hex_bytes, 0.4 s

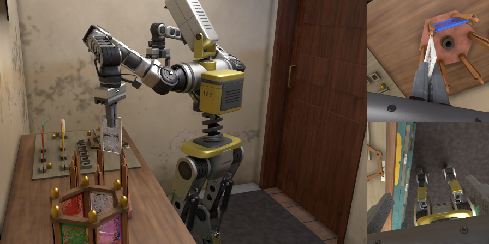R -117 302 1768, 0 100 0, 72 0 69, 110. L -217 350 1081, 0 100 0, -33 0 -94, 3. Base. Camera 633, 1 30 95, 100 -3 0

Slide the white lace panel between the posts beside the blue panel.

8008008008008008000007FF7FEA1C800800800F74800800800
